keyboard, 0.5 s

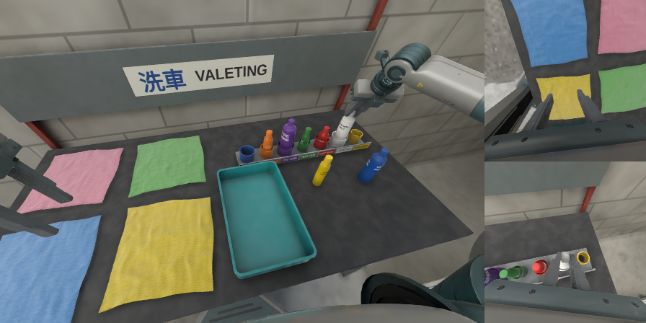R 420 405 614, 6 87 50, 99 0 -12, 21. L -369 342 169, 14 99 3, -21 0 98, 61. Base. Head -12 48. Camera 571, 0 74 67, 100 0 0

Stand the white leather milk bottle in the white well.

R> f12 x6
